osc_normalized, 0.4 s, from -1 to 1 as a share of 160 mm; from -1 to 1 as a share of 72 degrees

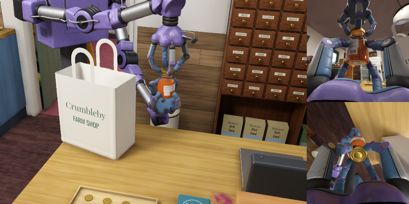R 745 3 283, -3 5 -100, -55 -84 -2, 53, tips 0 -36 178, 36 0 178, 0 37 178, -36 0 178. L 737 7 188, 45 -36 81, -89 -21 40, 71, tips 0 44 179, 45 0 178, 0 -47 178, -43 0 178. Camera 1597 -889 732, -65 62 -44, 68 73 4

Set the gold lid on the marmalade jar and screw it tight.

[-0.007, 0.005, -0.040, -0.008, -0.013, -0.001, 0.60, 0.000, 0.000, 0.000, 0.000, 0.000, 0.000, 0.000, 0.000, 0.000, 0.000, 0.000, 0.000, 0.000, 0.000, 0.000, 0.000, 0.000, 0.000, 0.42, 0.000, 0.000, 0.000, 0.000, 0.000, 0.000, 0.000, 0.000, 0.000, 0.000, 0.000, 0.000]
